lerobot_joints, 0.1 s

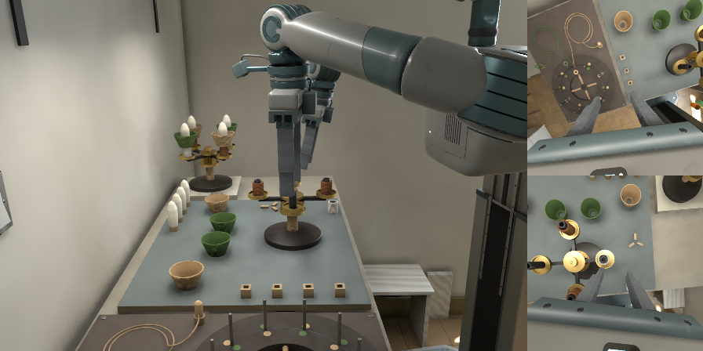R joints 111 32 -103 135 -89 83 -54, 456 -134 196, 18 -9 -98, -42 -91 0, 52. L joints 103 49 -84 100 -78 104 -148, 594 299 295, 0 0 -100, -36 -93 0, 70. Torso joints 741. Base. Camera 760 1056 564, -15 -94 -31, -99 17 -3
{"right_j1.pos": 110.5, "right_j2.pos": 32.4, "right_j3.pos": -103.1, "right_j4.pos": 135.3, "right_j5.pos": -88.8, "right_j6.pos": 83.4, "right_j7.pos": -53.8, "right_grip.pos": 41, "left_j1.pos": 103.2, "left_j2.pos": 48.7, "left_j3.pos": -84.4, "left_j4.pos": 100.0, "left_j5.pos": -78.5, "left_j6.pos": 103.6, "left_j7.pos": -148.2, "left_grip.pos": 54, "t1.pos": 741.4, "forward.pos": 0.0, "left.pos": 0.0, "turn_left.pos": 0.0}

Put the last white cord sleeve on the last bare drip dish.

{"right_j1.pos": 110.7, "right_j2.pos": 28.4, "right_j3.pos": -105.3, "right_j4.pos": 139.9, "right_j5.pos": -91.8, "right_j6.pos": 86.9, "right_j7.pos": -34.0, "right_grip.pos": 41, "left_j1.pos": 103.2, "left_j2.pos": 48.7, "left_j3.pos": -84.4, "left_j4.pos": 100.0, "left_j5.pos": -78.5, "left_j6.pos": 103.5, "left_j7.pos": -148.2, "left_grip.pos": 54, "t1.pos": 741.4, "forward.pos": 0.0, "left.pos": 0.0, "turn_left.pos": 0.0}
